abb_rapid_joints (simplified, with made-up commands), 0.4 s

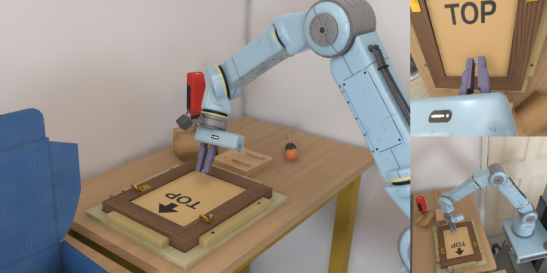R joints 4 30 -3 96 8 75 38, 565 26 62, -7 42 -91, 99 16 0, 7. Torso joints 420. Camera -101 826 543, 59 -72 -37, -77 -64 2
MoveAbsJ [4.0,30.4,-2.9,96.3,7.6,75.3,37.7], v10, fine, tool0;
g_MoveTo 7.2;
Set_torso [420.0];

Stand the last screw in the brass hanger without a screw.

MoveAbsJ [6.5,41.5,5.0,84.7,26.1,81.1,36.4], v300, fine, tool0;
g_MoveTo 0.0;
